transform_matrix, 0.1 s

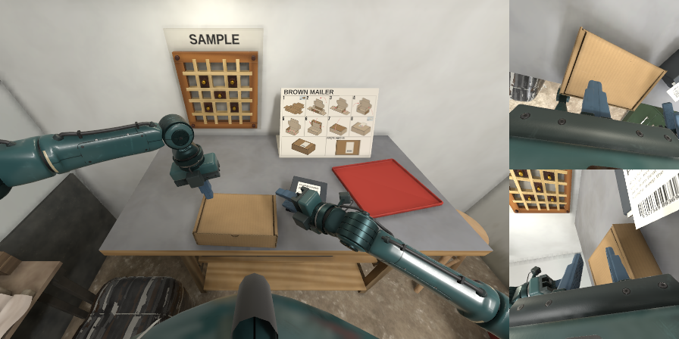R 471 -83 992, 72 57 -40, -14 -44 -89, 39. L 483 129 999, 2 -18 -98, 15 -97 18, 0. Base. Head 0 42. Camera 113 0 1426, 74 0 -67, 0 -100 0
right matrix: 0.676 -0.138 0.724 0.471 -0.696 -0.443 0.565 -0.083 0.242 -0.886 -0.395 0.992; gripper: 0.039
left matrix: 0.988 0.150 0.020 0.483 0.151 -0.972 -0.178 0.129 -0.007 0.179 -0.984 0.999; gripper: 0.000
base: 0.000 0.000 0.000
head: -0.001 0.735

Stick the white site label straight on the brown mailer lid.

right matrix: 0.524 -0.228 0.821 0.458 -0.842 -0.286 0.458 -0.102 0.131 -0.931 -0.342 0.983
left matrix: 0.913 0.409 0.001 0.494 0.401 -0.894 -0.201 0.142 -0.081 0.184 -0.980 1.003
